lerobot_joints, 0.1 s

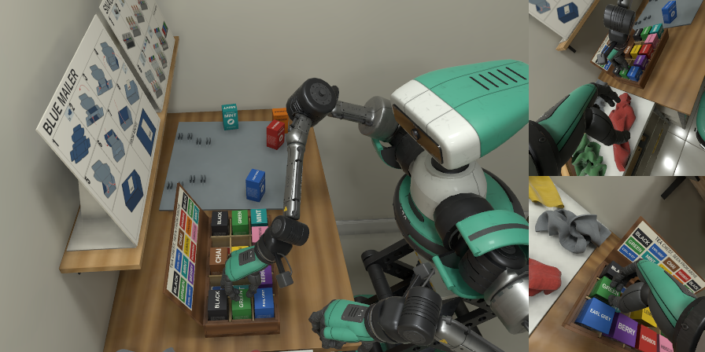R joints 127 3 -116 90 78 -67 97, 543 92 116, 0 0 -100, 100 -9 0, 13, tips 15 33 125, 24 61 125, 6 61 126, -10 40 66, -21 39 60. L joints 113 101 -74 130 111 -76 -7, 376 297 243, 0 0 -100, -77 64 0, 60, tips 15 -9 125, 24 -84 126, 6 -84 125, -10 -40 66, -21 -39 59. Torso joints 191. Base. Camera 571 683 1026, -10 -73 -68, -99 14 -1
{"right_j1.pos": 126.9, "right_j2.pos": 2.7, "right_j3.pos": -115.9, "right_j4.pos": 89.7, "right_j5.pos": 77.8, "right_j6.pos": -66.8, "right_j7.pos": 96.6, "right_grip.pos": 14, "right_thumb_x.pos": 14.9, "right_thumb_y.pos": 32.6, "right_thumb_z.pos": 124.9, "right_index_x.pos": 23.5, "right_index_y.pos": 60.7, "right_index_z.pos": 125.4, "right_middle_x.pos": 6.2, "right_middle_y.pos": 60.9, "right_middle_z.pos": 125.6, "right_ring_x.pos": -9.8, "right_ring_y.pos": 40.4, "right_ring_z.pos": 66.3, "right_little_x.pos": -21.3, "right_little_y.pos": 38.9, "right_little_z.pos": 59.6, "left_j1.pos": 113.0, "left_j2.pos": 100.6, "left_j3.pos": -74.2, "left_j4.pos": 130.2, "left_j5.pos": 111.4, "left_j6.pos": -75.6, "left_j7.pos": -7.0, "left_grip.pos": 62, "left_thumb_x.pos": 15.3, "left_thumb_y.pos": -9.1, "left_thumb_z.pos": 124.6, "left_index_x.pos": 24.0, "left_index_y.pos": -84.1, "left_index_z.pos": 125.5, "left_middle_x.pos": 6.4, "left_middle_y.pos": -83.8, "left_middle_z.pos": 125.3, "left_ring_x.pos": -10.0, "left_ring_y.pos": -40.2, "left_ring_z.pos": 66.0, "left_little_x.pos": -21.3, "left_little_y.pos": -38.8, "left_little_z.pos": 59.2, "t1.pos": 190.7, "forward.pos": 0.0, "left.pos": 0.0, "turn_left.pos": 0.0}

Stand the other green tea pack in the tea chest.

{"right_j1.pos": 128.4, "right_j2.pos": 4.5, "right_j3.pos": -114.8, "right_j4.pos": 91.1, "right_j5.pos": 78.7, "right_j6.pos": -67.8, "right_j7.pos": 95.5, "right_grip.pos": 14, "right_thumb_x.pos": 14.3, "right_thumb_y.pos": 31.8, "right_thumb_z.pos": 125.1, "right_index_x.pos": 23.8, "right_index_y.pos": 59.9, "right_index_z.pos": 125.4, "right_middle_x.pos": 6.2, "right_middle_y.pos": 60.9, "right_middle_z.pos": 125.7, "right_ring_x.pos": -9.9, "right_ring_y.pos": 40.4, "right_ring_z.pos": 66.9, "right_little_x.pos": -20.5, "right_little_y.pos": 38.9, "right_little_z.pos": 59.2, "left_j1.pos": 113.0, "left_j2.pos": 100.6, "left_j3.pos": -74.1, "left_j4.pos": 130.3, "left_j5.pos": 111.4, "left_j6.pos": -75.6, "left_j7.pos": -6.9, "left_grip.pos": 62, "left_thumb_x.pos": 15.1, "left_thumb_y.pos": -9.2, "left_thumb_z.pos": 124.6, "left_index_x.pos": 24.0, "left_index_y.pos": -83.9, "left_index_z.pos": 125.6, "left_middle_x.pos": 6.4, "left_middle_y.pos": -83.1, "left_middle_z.pos": 125.3, "left_ring_x.pos": -10.2, "left_ring_y.pos": -40.1, "left_ring_z.pos": 65.2, "left_little_x.pos": -21.1, "left_little_y.pos": -38.7, "left_little_z.pos": 59.1, "t1.pos": 190.7, "forward.pos": -0.1, "left.pos": 0.1, "turn_left.pos": 0.0}
